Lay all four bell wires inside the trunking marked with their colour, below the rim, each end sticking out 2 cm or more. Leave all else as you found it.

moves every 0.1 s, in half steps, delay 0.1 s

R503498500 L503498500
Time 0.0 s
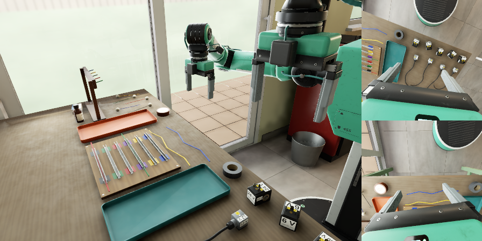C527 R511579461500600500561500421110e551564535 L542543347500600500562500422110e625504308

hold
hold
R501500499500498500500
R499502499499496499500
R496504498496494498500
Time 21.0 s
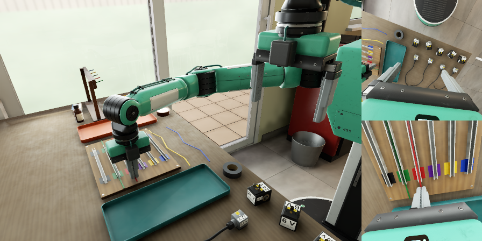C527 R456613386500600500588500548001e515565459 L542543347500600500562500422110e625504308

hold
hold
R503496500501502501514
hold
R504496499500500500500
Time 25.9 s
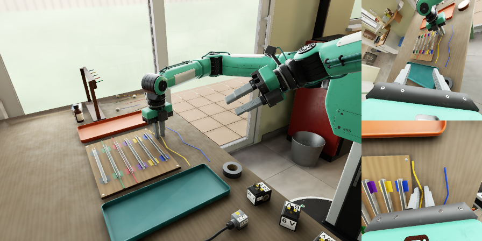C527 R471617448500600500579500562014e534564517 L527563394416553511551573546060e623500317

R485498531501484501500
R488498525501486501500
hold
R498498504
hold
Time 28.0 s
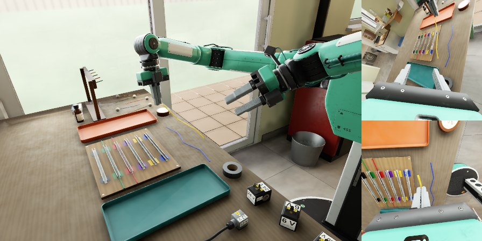C527 R473582453511598481581502558001e536557520 L527563394416553511551573546060e623500317

R553436489486514488500
R537454493490508490500
R520474495495504494500
R509490497
hold
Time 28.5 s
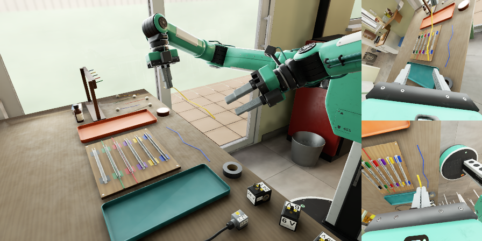C527 R484568451517593468588500548001e539556523 L527563394416553511551573546060e623500317

hold
hold
hold
hold
hold
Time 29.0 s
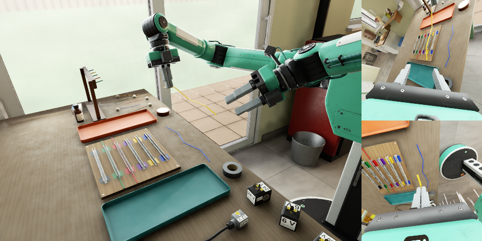C527 R484568451518593468588500548001e539556523 L527563394416553511551573546060e623500317

hold
hold
hold
hold
hold
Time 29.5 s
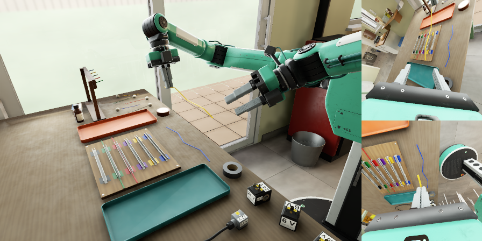C527 R484568451518593468588500548001e539556523 L527563394416553511551573546060e623500317

hold
hold
hold
hold
hold
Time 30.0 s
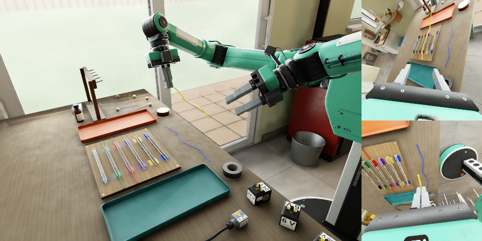C527 R484568451518593468588500548001e539556523 L527563394416553511551573546060e623500317

hold
hold
hold
hold
hold
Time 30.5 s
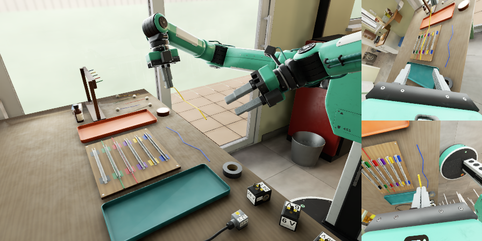C527 R484568451518593468588500548001e539556523 L527563394416553511551573546060e623500317

hold
hold
hold
hold
hold
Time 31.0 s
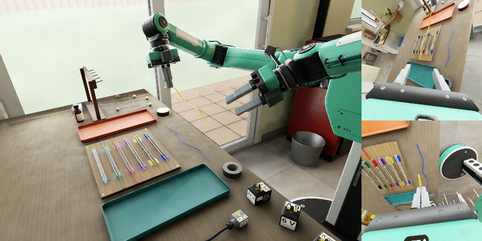C527 R484568451518593468588500548001e539556523 L527563394416553511551573546060e623500317

hold
hold
hold
hold
hold
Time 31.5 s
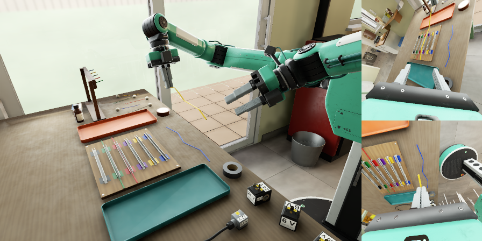C527 R484568451518593468588500548001e539556523 L527563394416553511551573546060e623500317

hold
hold
L487506507503500500489
L469514513506500503500
L447524520508500506500
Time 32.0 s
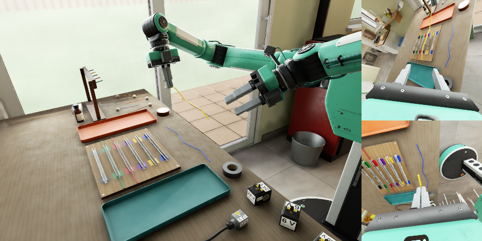C527 R484568451517593468588500548001e539556523 L526563395416553511551572546049e622501317

L436530525513500507500e451558518
L436530522513500507500e454558521
L441526520510500507492
L456520512507500504500
L470514506
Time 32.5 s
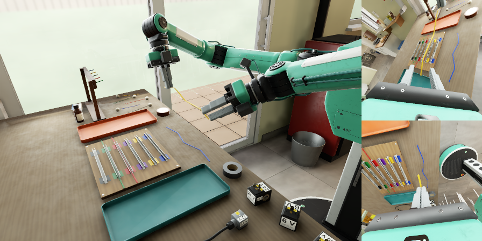C527 R484568451518593468588500548001e539556523 L509571400413547515548570553041e610514322

L487504501501500501500
L499500501
hold
L503498500501500501460
hold
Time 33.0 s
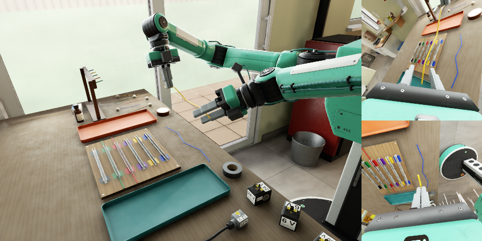C527 R484568451517593468588500548001e539556523 L505573401413546516547570554041e608518323

hold
hold
hold
hold
R503498500501500501500 L504496499497500500500
R501498499511500506500 L506494495489500494500
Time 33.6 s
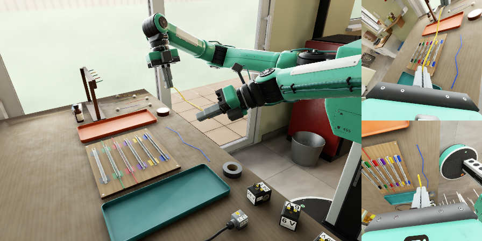C527 R484568451518593468588500548001e539556523 L505573401413546517547570554001e608519323

R504496499524500513500 L507492493478500488500
R504496499528500518500 L507490490473500487500e511442553
R503496500529500516500e486490483 L507490490472500485500e510450551
R503498500529500516500 L507490490474500484500e507462545
R501498501528502515500e491482484 L507492487475500485500
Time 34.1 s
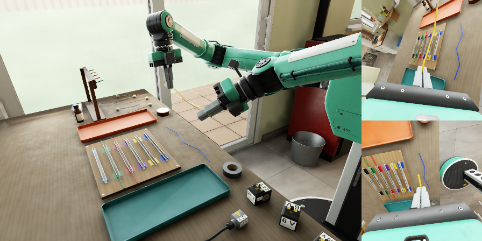C527 R484568451507599487588500548001e536555520 L506572400418556507554574541001e610507332

R498500507517500509500 L513492482485500492500
R494498514 L516494476
R492498521 L516498468
R489498527 L517500462
R488498531506504503500 L514498462
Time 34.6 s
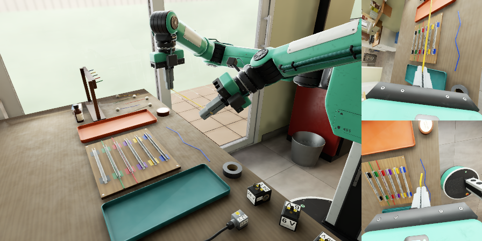C527 R484568450501600498587500550001e535553518 L508571398421562502559574531001e612503335

L512496464497494500500
hold
hold
R494498520 L503496480
R500498508 L494500497500494500500
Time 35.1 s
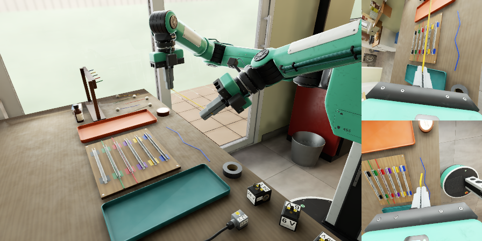C527 R484568450502600496587500550001e535553518 L508571398421562502559574531001e612503335

R500500506 L496520504511496506500
L500542506524498513500
R504498499 L498558510533500518500
L495562513536500521540
L497552517531500518540e470598457
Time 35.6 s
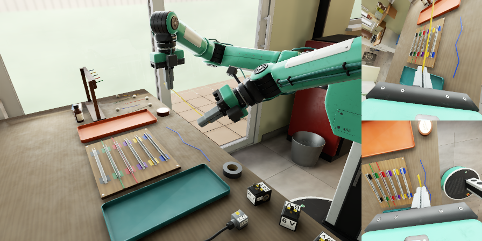C527 R484568451500600499588500548001e535553518 L506579399417555508553573543001e608512331

L498534516522500512540e481572474
L505512509511500506522
R501496501 L517496500
R493500498 L530482494497502500500
R483506497 L540476490494502497500
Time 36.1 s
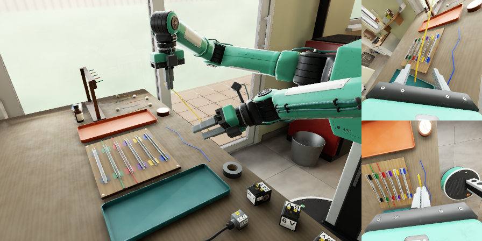C527 R483568451500600500588500548001e535553518 L506587402412545517546569555059e604526323

R463514496e488494481 L544468486493500496500
R442520497 L547462486493500496500
R425524497 L544454486493500496500e530440497
R417530496 L541450486492500497500e533436499
R414532496 L540446484492500497500e535440500
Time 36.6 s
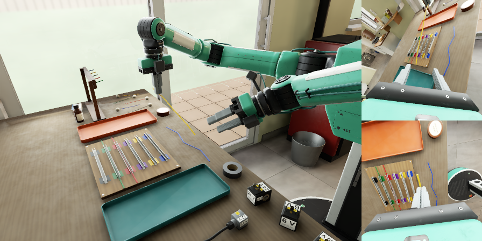C527 R471572450500600500588500548001e531552513 L517578399414549515549571551059e611514320

R415532495 L537448484493500496500e538446500
R422528494 L532450484493500496500
R432524495 L530458488494500497500
R453516497 L521468491496500498500
R473510498 L514480495
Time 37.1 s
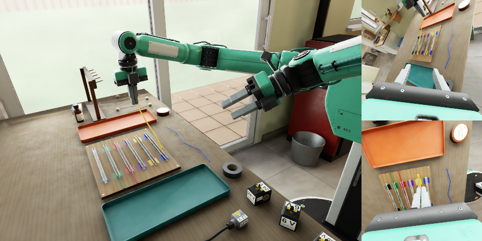C527 R448581449501600500588499548001e524552499 L526565395415552511551573546059e622500319

R489508500 L507490499499500499500
R497508500
hold
R503500500
L504498499
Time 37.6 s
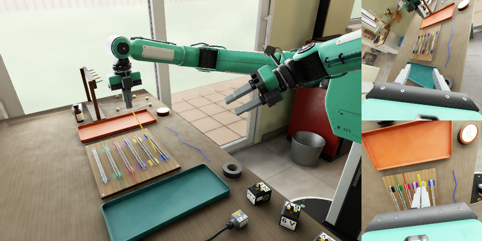C527 R444584449500600500588500548001e522552496 L527563394416553511552573545059e624497319

hold
hold
hold
hold
R504496499
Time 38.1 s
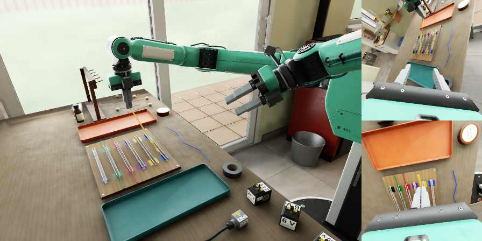C527 R444584449500600500588500548001e522552496 L527563394416553511552573545059e624497319

hold
hold
hold
hold
hold
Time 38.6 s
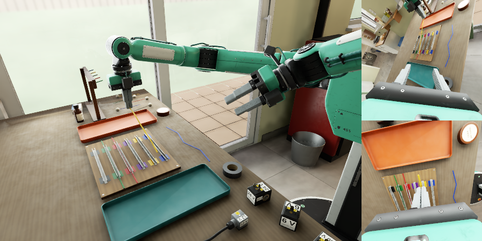C527 R444584449500600500588500548001e522552496 L527563394416553511552573545059e624497319

hold
hold
hold
hold
hold
